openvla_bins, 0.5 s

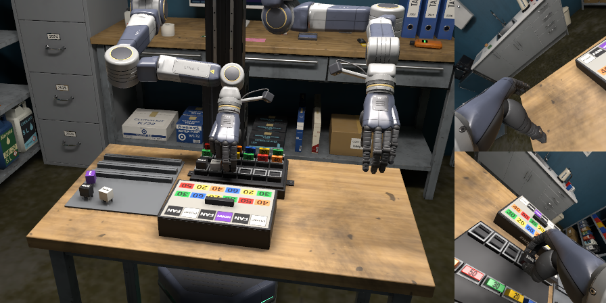R 9 36 1257, -1 90 44, -15 43 -89, 17, tips 15 29 123, 24 61 125, 7 61 125, -10 43 56, -22 42 51. L 317 7 1060, -1 89 46, 17 -46 87, 96, tips 15 12 123, 21 -106 124, 4 -106 125, -13 -107 122, -28 -104 102. Base. Camera 1566, 0 -89 -46

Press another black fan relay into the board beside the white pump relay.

129 123 124 128 128 128 0 121 85 158 133 152 141 130 152 143 128 128 128 128 128 128 128 129 128 128 128 128 255 128 128 128 128 128 128 128 128 128 128 128 128 128 128 128 128 128 128
